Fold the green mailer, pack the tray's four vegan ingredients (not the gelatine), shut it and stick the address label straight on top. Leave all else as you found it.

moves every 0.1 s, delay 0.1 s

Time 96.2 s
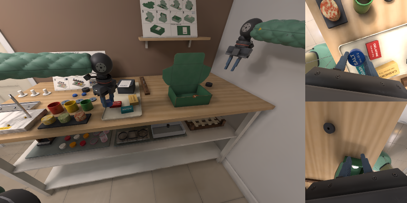C534 R622550416488599499557506418029e663511295 L439581364487599505537500593045e330521312

hold
L509488502500502500500
L521480505500505500500
L538482511500508500500
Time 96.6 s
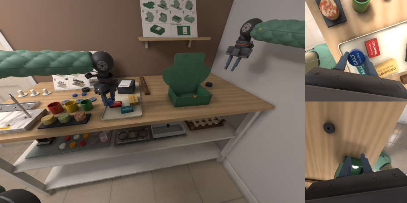C534 R622550416488599499557506418029e664511295 L443577366488599505540500592045e333518316

L551488515500511500500e545468542
L559491518500513500500e554468546
L561492518501514500500e556473545
L559494517501514500500e555481542
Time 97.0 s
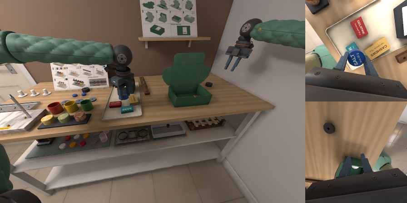C534 R622550416488599499557506418029e663511294 L466574373488599508556500583045e353505333

L560494518500514500500e557484540
L561494518500515499500e559487537
L560495518501514499500
L560495517501514499500
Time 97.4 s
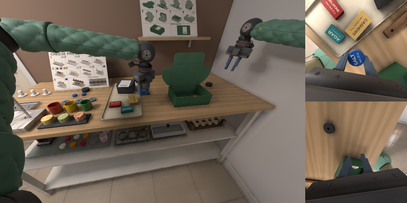C534 R622550416488599499557506418029e663511294 L493572381490599510572501569045e376498347

L561496516500514499500e559499530
L561498515500515499500e560500527
L561500513501515500500e559503525
L561502511501516500500e560508524
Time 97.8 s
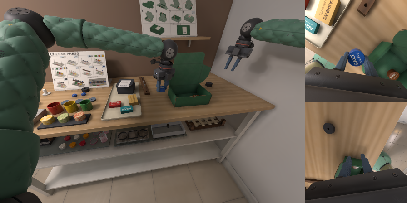C534 R622550415488599499557506418029e663511294 L520571388492599512586501551045e401496358

L560504508500517499500e559511521
L562508506500518499500e560513519
L559512504501517499500e558517517
L555520503501516499500e555522516
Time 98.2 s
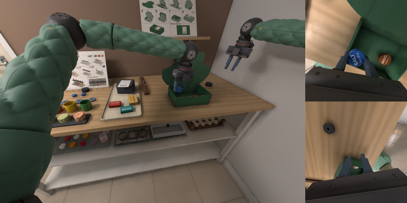C534 R622550415488599499557506418029e662510294 L547575391496599513596501528045e425499365

L545529502500513499500e547525514
L527536501500508499500
L509537501501504500500
L499530500
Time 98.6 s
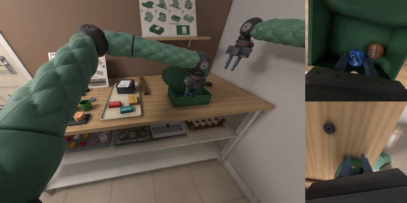C534 R621550415488599499557506418029e662510294 L559590392497599513599501515045e437508370

L498519500
L499509499
hold
hold
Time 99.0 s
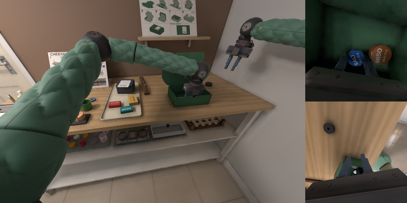C534 R622550415488599499557506418029e662510294 L560596392497599514599501514045e438511371

hold
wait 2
L498499500
L497499501
L497498500
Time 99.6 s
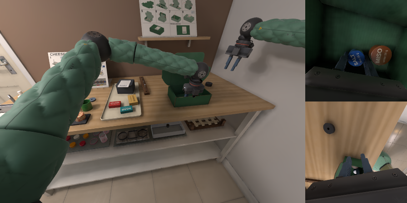C534 R622550415488599499557506418029e662510294 L559596392497599514599501514045e438511371

hold
hold
L499498500500500499508
hold
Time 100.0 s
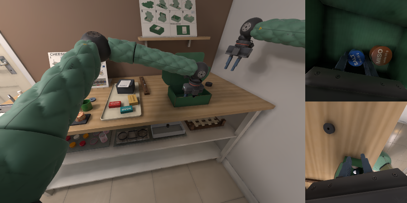C534 R622550415488599499557506418029e662510294 L559596392498599514599500514045e437511371

hold
hold
hold
L499490499
L499477499e504493498
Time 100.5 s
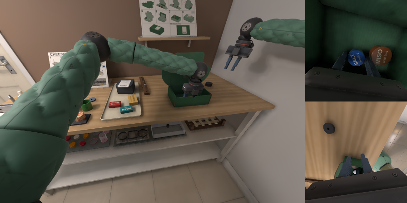C534 R622550415488599499557506418029e662510294 L559594392498599514599500514053e437511371

L493464499500499500500e498486495
L484456499e488485494
L469459501500499500500e474487493
L454469503500498500500
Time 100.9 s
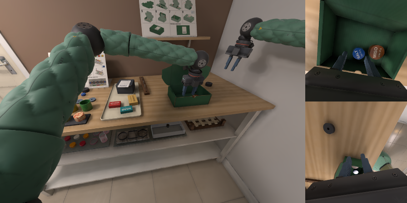C534 R621550415488599499557506418029e662510294 L552578393498599514599500516053e429502367

L445481504500497500500
L443488504500497500511e453501492
L441491504500497500500e451502490
L442494503500497501500e453506490
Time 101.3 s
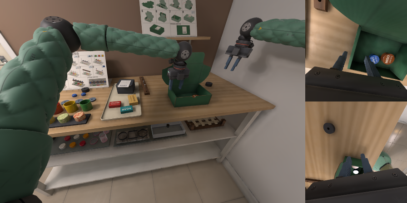C534 R622550415488599499557506418029e663510294 L529572394498599514598499520061e407500362

L440499504500497501500e451510488
L442501503500497500500e453512487
L441502503499497500500e454513485
L440503503499497500500e454514483
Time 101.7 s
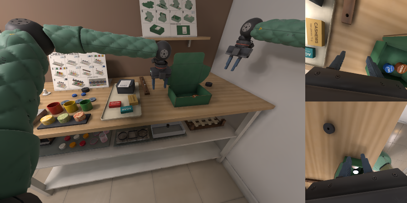C534 R622550415488599499557506418029e663511294 L503573396497599514597500524064e383504354

L442505503500497501500e456515482
L441504503500497501500e456517480
L444505503500498500500e460518480
L445506503500498500500e462518479
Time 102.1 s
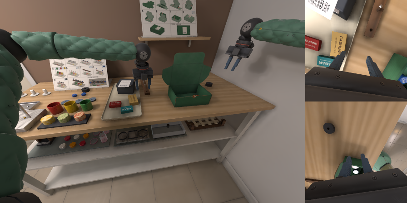C534 R622550415488599499557506418029e663511294 L478575398496599513596500528064e363510344

L457509502500498501500e473516485
L473514501e486514494
L487512501500499500500
L496504500
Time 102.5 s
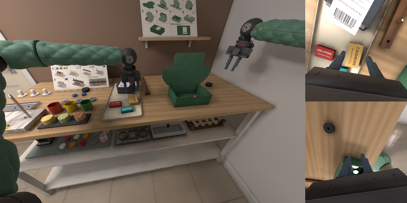C534 R622550416488599499557506418029e663511294 L465581399496599513595500530064e353515338

hold
hold
hold
hold
L501499499
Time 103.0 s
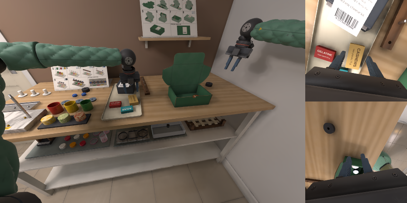C534 R622550415488599499557506418029e663511294 L465581399496599513595500530064e353516338

L502499499
hold
L501498498
hold
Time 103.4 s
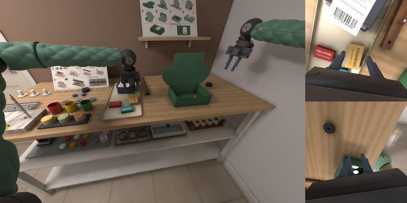C534 R622550415488599499557506418029e663511294 L465581399496599513595500530064e353515338

hold
L500509499
L499520498
L499526498
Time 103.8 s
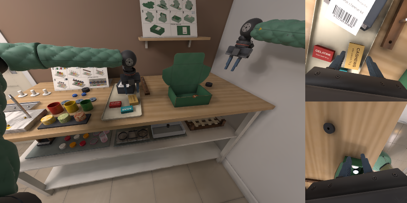C534 R622550416488599499557506418029e663511294 L465586398496599513595500530064e353517339

L500525499e506508508
L500520498
L500514498
L500507499
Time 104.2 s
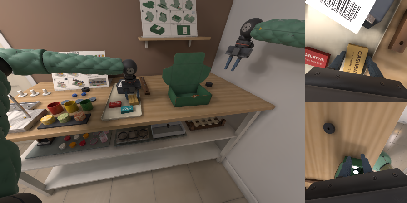C534 R622550415488599499557506418029e663511294 L465595398496599513595500530064e353520340

hold
hold
L500498499500500500497
L499498499500500500496
hold
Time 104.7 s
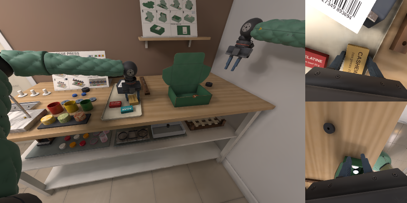C534 R622550415488599499557506418029e663511294 L465596398496599513595500530061e353520340

L500498499500500500497
hold
L500499499500500500497
hold
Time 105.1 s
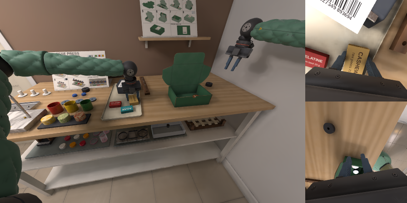C534 R622550415488599499557506418029e663511294 L465595398496599513595500530056e353520340

hold
L500497499
L500486499
L500474499
L500465499e504488499
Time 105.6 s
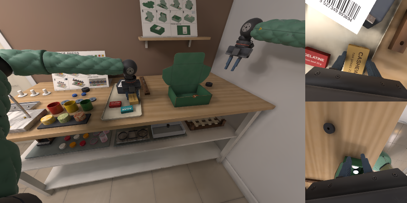C534 R622550415488599499557506418029e663511294 L465590398496599513595500530055e353519339

L500465499e506487500
L500476499
hold
hold
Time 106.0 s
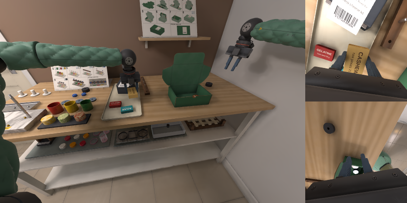C534 R622550416488599499557506418029e663511294 L465581398496599513595500530055e353515338

hold
L509489498500501500500
L520482496
L535483495501501501500
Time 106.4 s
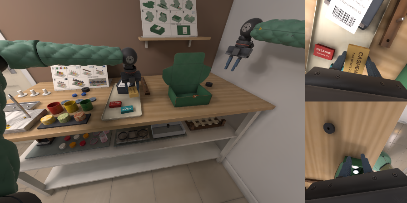C534 R622550415488599499557506418029e663511294 L469578398496599513596500529055e356513339

L547489495500502500500e541485526
L556492495500503500500e549484529
L558492495500503500500e553486529
L558493495500502500500e554490528
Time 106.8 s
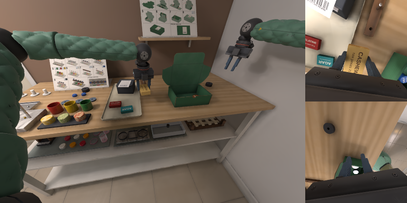C534 R622550415488599499557506418029e663511294 L492574396496599513597501526055e374506350

L558493496500502499500e555492526
L557494497500503499500e555495524
L557495498500503500500e557498523
L558496503501503500500e559499521
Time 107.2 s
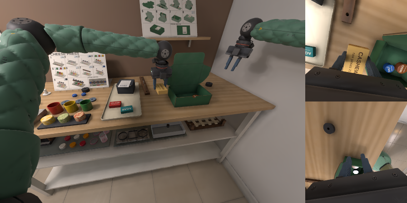C534 R622550415488599499557506418029e663511294 L517572395496599513597501522055e397501359

L555497509501504499500e557502518
L549502519500504499500e553508517
L541511527500504499500
L529526526500504499500
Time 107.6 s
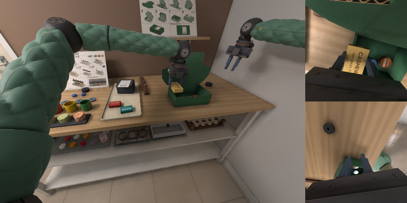C534 R622550415488599499557506418029e662510294 L539574403497599513599501517055e418502366

L515538518
L504539509e515524511
L500535502
L499525499
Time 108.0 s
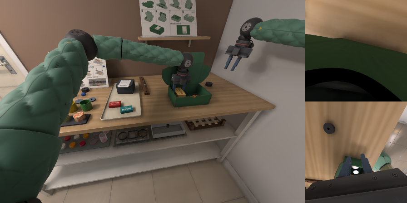C534 R622550415488599499557506418029e662510293 L544591408498599513599500515055e424511369

L498517499
L499507499
hold
hold
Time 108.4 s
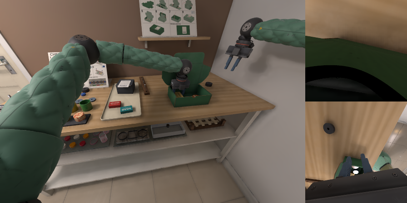C534 R622550415488599499557506418029e663510294 L544596408498599513599500515055e424514371

hold
hold
L498498500
L497498500
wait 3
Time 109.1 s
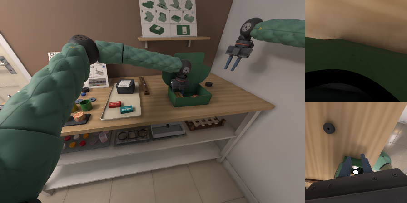C534 R622550415488599499557506418029e662510294 L543596408498599513599500515055e424514371

L499499499500500500507
hold
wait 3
L499498499
L499491499
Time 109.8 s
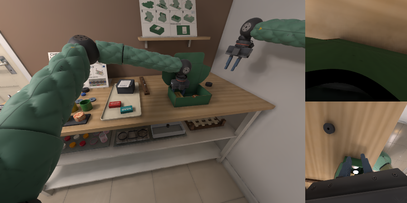C534 R622550415488599499557506418029e662510294 L543596408498599513599500515062e424514371

L499478499e504493498
L497463498
L495451495
L485453487500499500500
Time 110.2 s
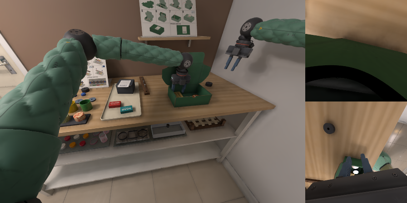C534 R622550415488599499557506418029e662510294 L542582407498599513599500515062e422507368

L471464476e475484489
L459478469500498500500e463487487
L453487465500497500500
L449495467500497500522
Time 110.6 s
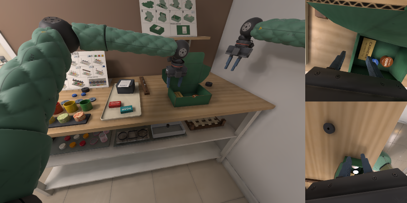C534 R622550415488599499557506418029e662510294 L528571395498599514598500518062e405500361

L446500470500497501500e453504486
L445502474499497501500e452505483
L444502477499497500500e451508481
L442503478500497500500
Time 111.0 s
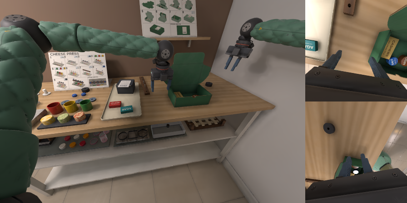C534 R622550415488599499557506418029e663511294 L505571384497599514598500522084e383501353

L443504479500497500500
L444506480499497501500e453517477
L444506481499498501500e452517473
L444507481500498500500e452521470
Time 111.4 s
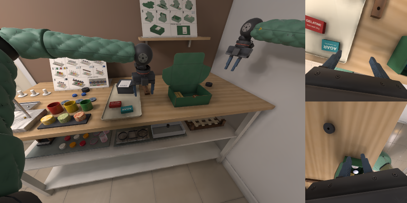C534 R622550415488599499557506418029e663511294 L481574376496599514597500525084e360507340

L446508482500498500500e454523469
L457511485e466521476
L471514490499499501500
L485513495
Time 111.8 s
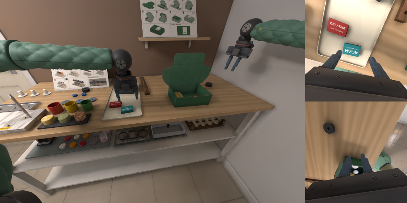C534 R622550416488599499557506418029e664511295 L463580370496599514596500527084e344516329

hold
hold
L501498498
hold
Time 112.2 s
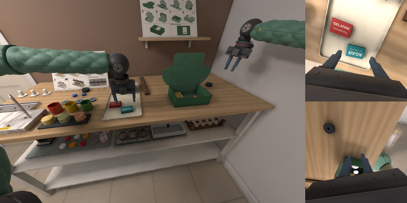C534 R622550416488599499557506418029e663511294 L461581369496599513596501528084e342517328

hold
hold
L501499500
hold
hold
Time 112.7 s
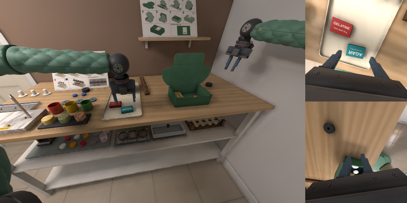C534 R622550416488599499557506418029e663511294 L462581369496599513596501528084e343517328

hold
L500509498
L500519498
L500525499
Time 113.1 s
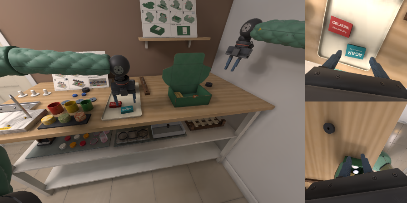C534 R622550416488599499557506418029e663511295 L462586369496599513596501528084e343519329

L500525499501501499500e503509506
L500521499
L500514499
L500506498
